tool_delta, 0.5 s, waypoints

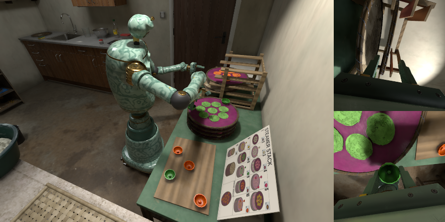R 146 661 875, -15 99 -4, -21 -7 -98, 49. L 316 646 1409, 88 0 -48, 0 -100 -1, 50. Base. Camera 837, -2 62 78, 100 4 0

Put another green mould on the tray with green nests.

R513420519509501509491 L500500500500500500500 B500500500
